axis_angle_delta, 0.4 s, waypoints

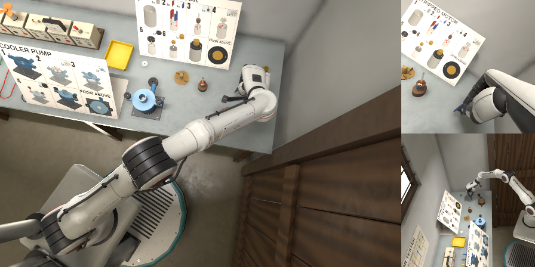R 799 -184 98, 6 13 -99, 91 39 10, 0, tips 21 57 176, 23 75 178, 9 64 89, -14 60 80, -31 59 73. Camera 349 -257 1114, 18 11 -98, 53 -85 1

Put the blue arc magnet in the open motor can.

position: -8.5 0.7 4.8; rotation: 0.49 0.11 -0.87 25.6; thumb: 0.4 3.0 -1.3; index: 0.6 -3.0 -1.4; middle: 0.0 0.0 0.0; ring: 0.0 0.0 -0.1; little: 0.1 0.0 0.0
